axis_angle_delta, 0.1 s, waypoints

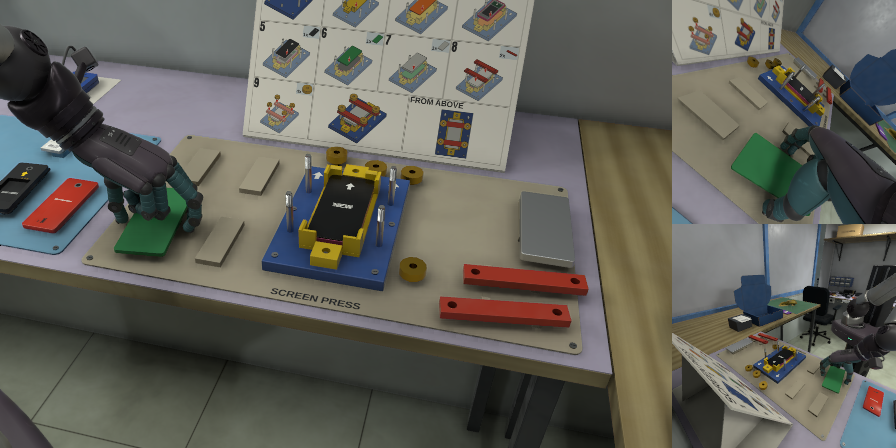R 410 272 16, 1 -1 -100, 61 -80 1, 74, tips 15 3 124, 24 91 125, 7 92 125, -10 40 66, -21 39 60. Camera 105 -317 503, 58 53 -62, 68 -73 2

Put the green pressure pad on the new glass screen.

position: 0.0 0.0 0.0; rotation: 0.75 -0.37 0.55 0.2; gripper: 4.4; thumb: 0.0 1.1 0.0; index: 0.0 -0.8 0.0; middle: 0.0 -1.0 0.0; ring: 0.0 0.0 0.0; little: 0.0 0.0 0.0
